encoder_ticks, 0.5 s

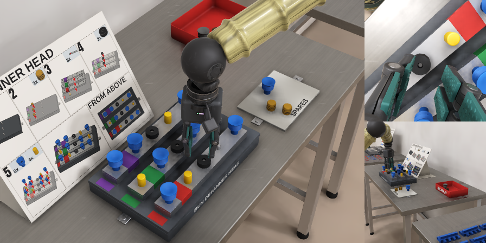R joints 148 37 45 115 -51 -72 127, 624 -155 973, 0 0 -100, 96 28 0, 38. Torso joints 430. Base. Camera 343 642 1871, 27 -66 -70, -93 -38 0
3727,2463,2559,3353,1472,1228,3492,38,430,0,0,2048

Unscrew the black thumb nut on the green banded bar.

3712,2424,2515,3259,1500,1233,3618,38,429,0,0,2048
